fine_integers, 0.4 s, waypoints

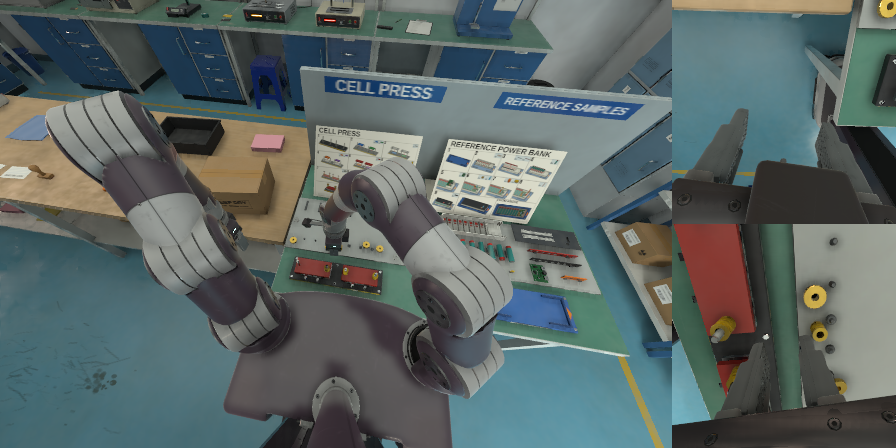R 347 74 925, 0 0 -100, 100 9 0, 30. L 281 393 992, 1 0 -100, -16 -99 -1, 67. Base. Camera 9 13 1640, 52 9 -85, 16 -99 0
34699,7409,92454,-21139,-23210,53,3000,28074,39275,99168,-31259,2563,-99,6652,0,0,0

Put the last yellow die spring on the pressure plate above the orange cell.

39117,6115,87388,-19837,-24420,-61,3000,28103,39296,99150,-31259,2558,-83,6652,-6,9,4
